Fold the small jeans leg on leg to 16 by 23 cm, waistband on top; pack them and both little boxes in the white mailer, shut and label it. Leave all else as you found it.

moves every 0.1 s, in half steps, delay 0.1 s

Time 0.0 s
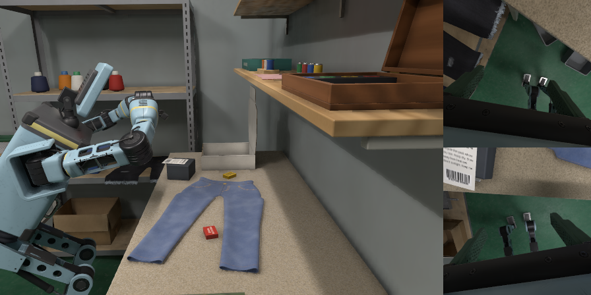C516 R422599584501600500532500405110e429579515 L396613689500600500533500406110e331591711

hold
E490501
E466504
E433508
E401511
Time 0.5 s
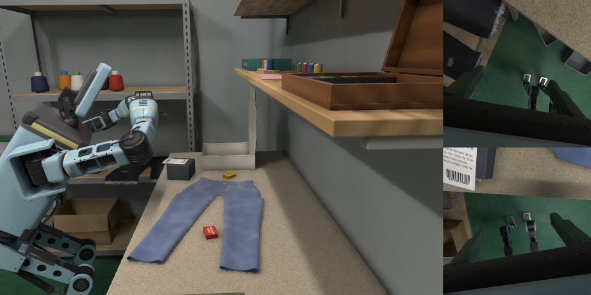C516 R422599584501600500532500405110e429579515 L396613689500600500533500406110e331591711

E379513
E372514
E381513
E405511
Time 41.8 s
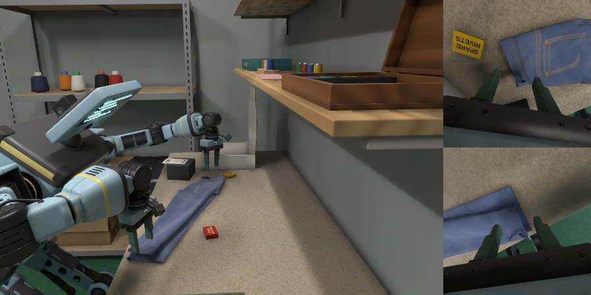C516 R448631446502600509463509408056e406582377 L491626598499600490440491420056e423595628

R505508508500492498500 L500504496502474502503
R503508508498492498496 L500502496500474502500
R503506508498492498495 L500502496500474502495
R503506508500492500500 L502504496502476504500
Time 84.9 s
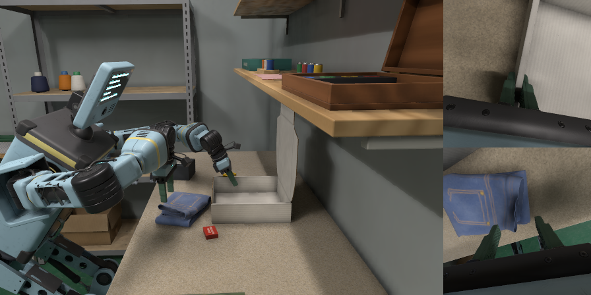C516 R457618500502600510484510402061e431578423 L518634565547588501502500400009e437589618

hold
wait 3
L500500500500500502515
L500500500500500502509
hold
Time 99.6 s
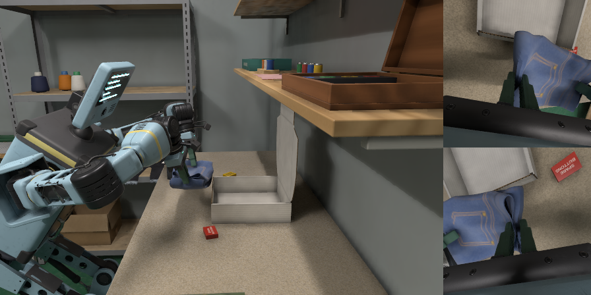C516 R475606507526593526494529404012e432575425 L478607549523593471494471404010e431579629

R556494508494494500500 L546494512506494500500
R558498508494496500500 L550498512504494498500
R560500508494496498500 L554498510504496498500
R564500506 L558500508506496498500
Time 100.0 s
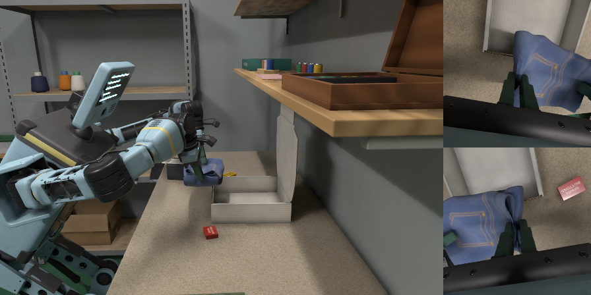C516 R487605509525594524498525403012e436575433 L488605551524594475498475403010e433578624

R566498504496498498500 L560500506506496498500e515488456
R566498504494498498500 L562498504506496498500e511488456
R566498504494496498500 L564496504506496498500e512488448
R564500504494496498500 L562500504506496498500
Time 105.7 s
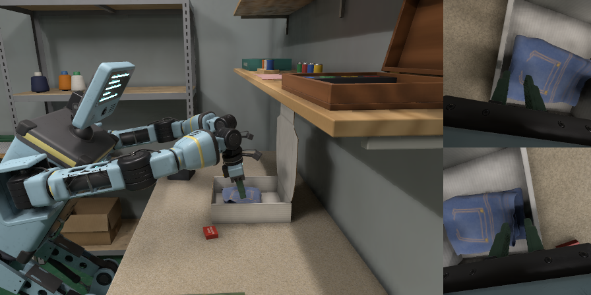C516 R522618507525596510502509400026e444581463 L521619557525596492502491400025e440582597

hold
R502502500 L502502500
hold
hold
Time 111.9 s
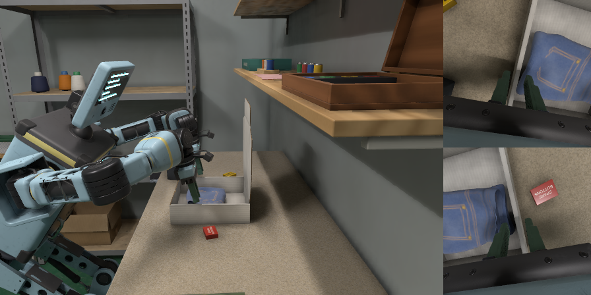C516 R483619498525597501502500400029e434576430 L481620565525597501503500400025e430579630

hold
R500500500
L500502500500500500497
hold
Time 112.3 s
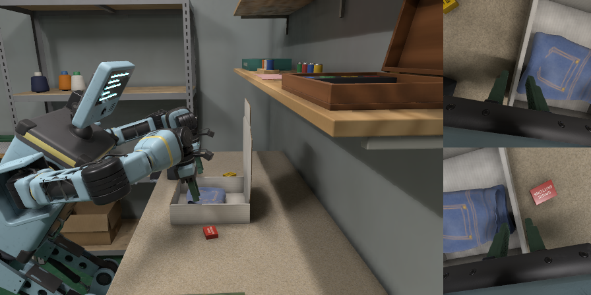C516 R483618498525597501502500400029e434576430 L481619565525597501503500400031e430578630

L500500500
hold
hold
R507500482500496500507 L509496530500512500507
R513500466500492500516 L520492563500522500516
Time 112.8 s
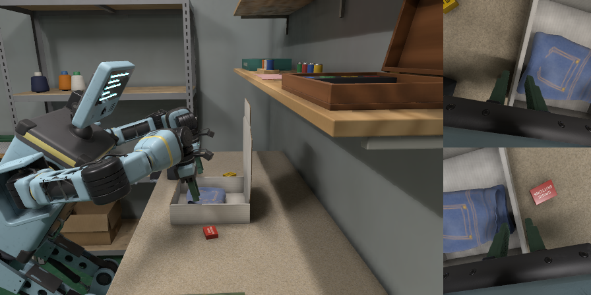C516 R483618498525597501502500400029e434576430 L481619565525597501503500400028e430579630

R517502461500490500500 L525494579500526500500e470508549
R517502463500490500511 L527496579500528500510e468506547
R515502464500488500500 L531496579500532500500e475508537
R515502468500488500506 L537498579500534500507
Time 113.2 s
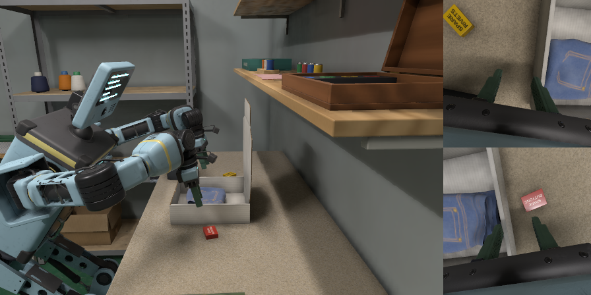C516 R486619490525597502509500400055e432578424 L486618581524597496483500401055e424580640

R515508472500488500500 L543504576500534500500
R515514476500488500505 L546512570500536500506
R517520481500490500500 L548520566500536498500
R515524484500492500505 L548528562500534498506
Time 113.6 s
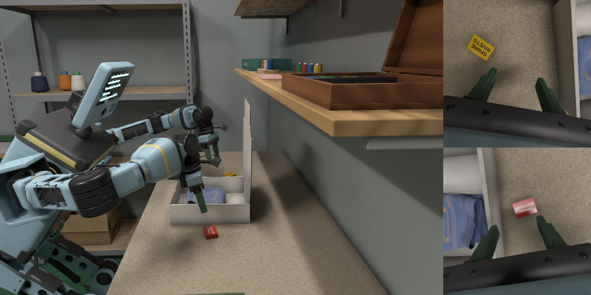C516 R489620483524597505519500402066e430580420 L495619597522597489458499409068e422584645

R512528488500492500500 L546534552502532500500
R512530492500492500504 L545538544502530498504
R512530494500492500500 L543538535500528498500
R508528498500494500500 L537534529500524498500
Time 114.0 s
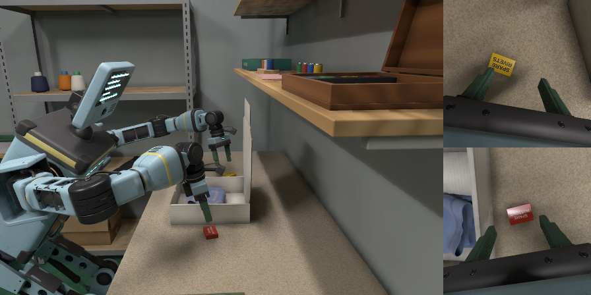C516 R492626481524597506525500403075e430584419 L506626609519597484437500423078e424588642

R504518500500496500500 L521522517
L508508506502504500500
hold
hold
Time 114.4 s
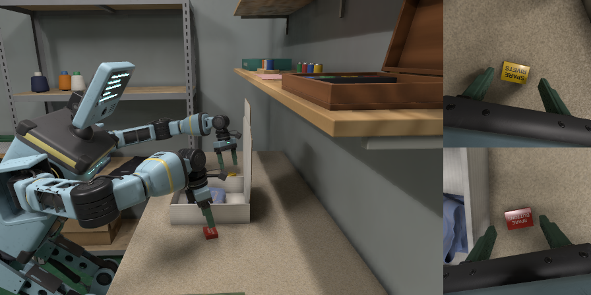C516 R494630480524597507528500404075e430586419 L511631613517597482428500430078e427591638

R502510500e498496500 L500510500e496496504
R502520500500500500503 L500520500500500500503
R502526500 L502524500
R502528500500500500495 L502528500500500500495
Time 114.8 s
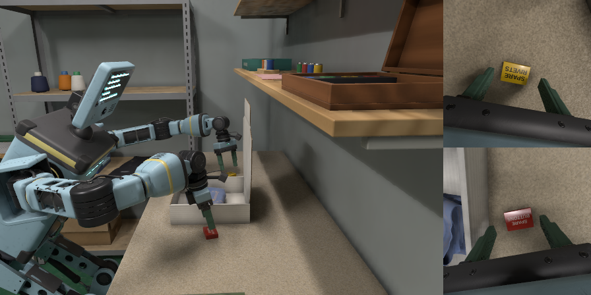C516 R494632480524597507528500404078e430585419 L511633613517597483428500430080e427590639

R502530500 L500530500
R502528500 L500530500
R502526500500500500497 L500528500500500500497
R502522500 L500524500
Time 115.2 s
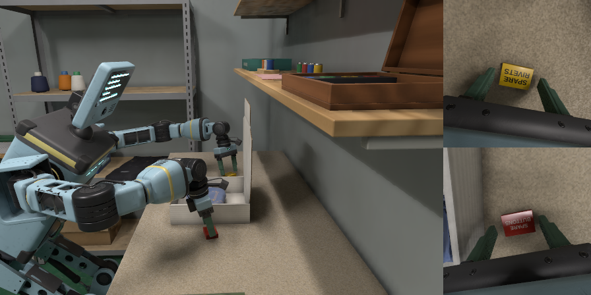C516 R494639480524597507528500404073e431588419 L511640613517597483428500430075e427594639

R502514500 L500512500
R500504500
L500500500
R500500500500500500495 L500500500500500500495
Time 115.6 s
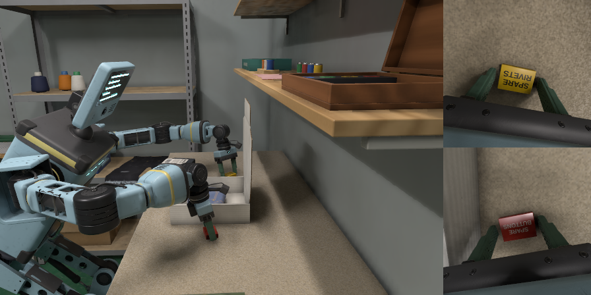C516 R495642480524597507528500404070e431590419 L511643613517597483428500430072e427595639

R500500500
R500500500500500500495 L500500500500500500495
hold
R500500500500500500495 L500500500500500500495
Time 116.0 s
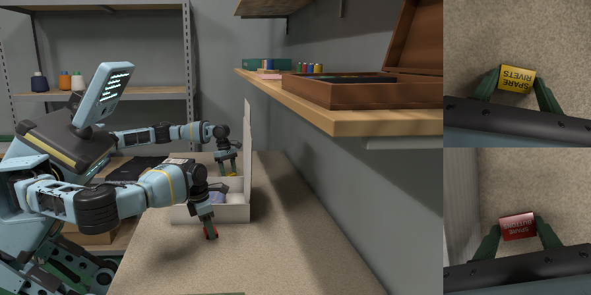C516 R495642480524597507528500404060e431590419 L511643613517597483428500430062e427595639

hold
R500500500500500500495 L500500500500500500495
hold
L500500500500500500495
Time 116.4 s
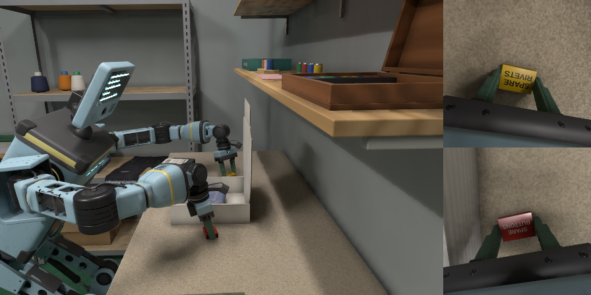C516 R495642480524597507528500404054e431590419 L511643613517597483428500430054e427595639

R500500500500500500505
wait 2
R502464500500504500500 L500480500500494500500
R502426500500506500500 L498460498500488500500
R504414500500506500500 L494452498500488500500
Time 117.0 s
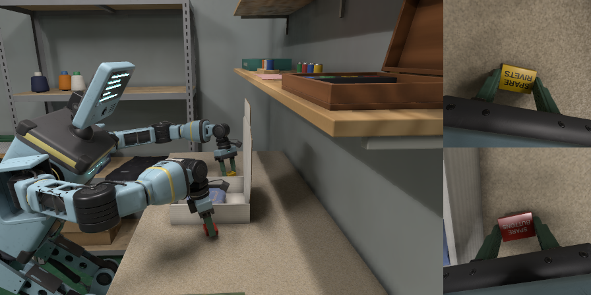C516 R495636480524597507527500404054e431589419 L511640613517597483430500428054e427595639

R506428500500508500500 L494454496500486500500
R510444508500508500500 L492456490500480500500
R513458516500508500500 L488454486500476500500e494472506
R521468533498510500500 L483454475500472500500e490472508
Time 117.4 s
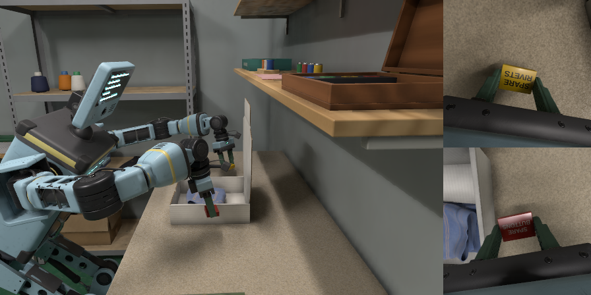C516 R496622482524597506521500402054e432582422 L509630611520597486441500419054e426590640

R528474551498512500500e526476559 L479456463500468500500e492474506
R532482565500512500500e528478571 L479464455500466502500
R534488571500512498500 L484472453498466502500
R536502569500510498500 L490484454500470500500
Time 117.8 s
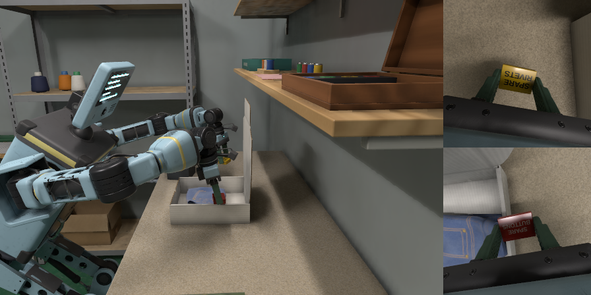C516 R503616493524597503512500401054e437577434 L505621603523597491462500407054e425584641

R538510567500508498500 L495490456500474500500
R538518565500508498500 L497496456500476500500
R538522565500508498500 L499498458500478500500
R538526563500506500500 L503498460500480500500
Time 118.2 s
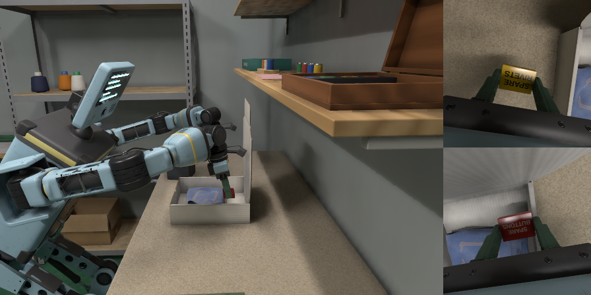C516 R511619508524597501505500400054e442578453 L504619593524597496482500402054e427582637

R536528559500504500500 L505498464500482500500
R523520537500504498500 L503500478
L500500492
L500498498498500500500
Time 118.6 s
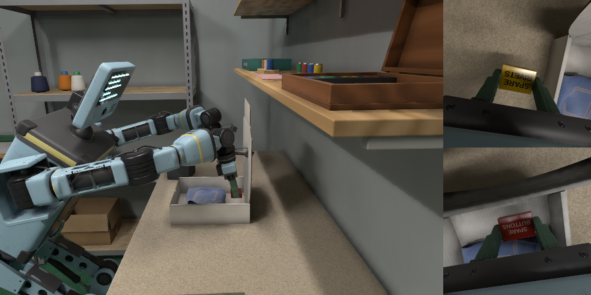C516 R517624518525597500502500400054e444581471 L505619588524597498492500400054e430581632

hold
L500500500500500500500
hold
R500506500
R500516500 L500500500
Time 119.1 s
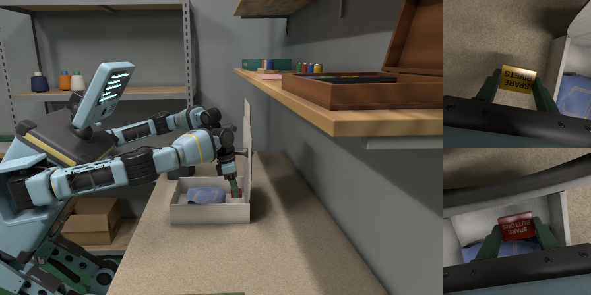C516 R517624518525597500502500400054e444581470 L505619587525597498492500400054e430581632

R500526500
R500530500
R500532500
R500536500
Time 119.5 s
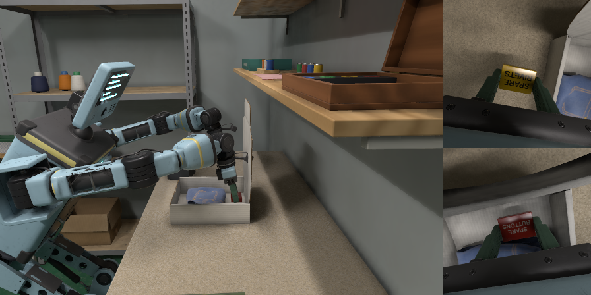C516 R517629518525597500502500400054e444584469 L505619587525597498492500400054e430581632

R500536500
R500534500
R500532500
R500528500
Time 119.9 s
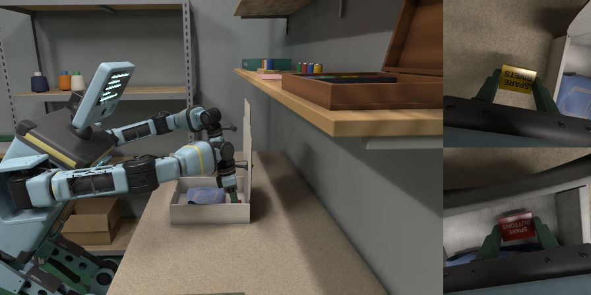C516 R517636518525597500502500400054e445588468 L505619587525597498492500400054e430581632

R500518500
R500508500
R500502500
hold
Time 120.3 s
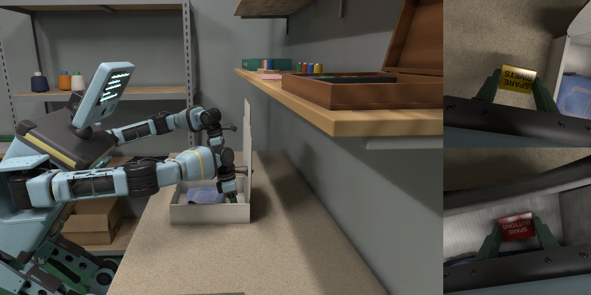C516 R517641518525597500502500400054e445590468 L505619587525597498492500400054e430581632

hold
R500500500500500500514
R500500500500500500512
hold
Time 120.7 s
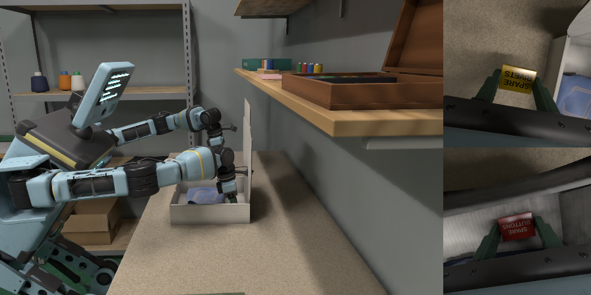C516 R517641518525597500502500400067e445590468 L505619587525597498492500400054e430581632

hold
R500494500
R500484500
R500464500
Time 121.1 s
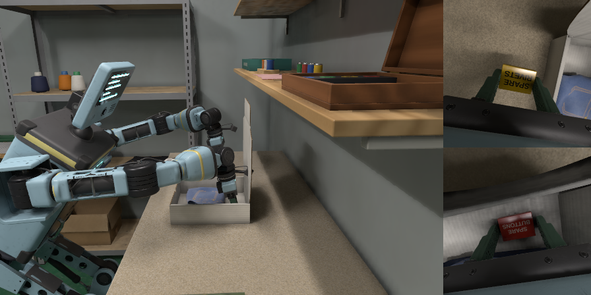C516 R517640518525597500502500400066e445590468 L505619587525597498492500400054e430581632

R498440500
R492420496
R486414490
R486434488
